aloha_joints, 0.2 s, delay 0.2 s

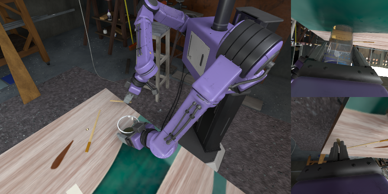R joints 119 -4 62 94 68 82 -90, 481 70 849, 44 -13 -89, 30 96 1, 8. L joints 145 29 -15 120 95 -55 -143, 492 245 839, 50 -71 -50, 82 58 0, 79. Torso joints 639. Camera 488 658 1398, -12 -73 -68, -98 17 -1
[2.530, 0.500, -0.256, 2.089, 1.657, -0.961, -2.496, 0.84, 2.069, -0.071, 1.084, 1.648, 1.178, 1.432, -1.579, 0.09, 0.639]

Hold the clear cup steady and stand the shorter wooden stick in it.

[2.529, 0.500, -0.255, 2.088, 1.657, -0.960, -2.496, 0.82, 2.055, -0.094, 1.221, 1.454, 1.335, 1.531, -1.585, 0.01, 0.639]
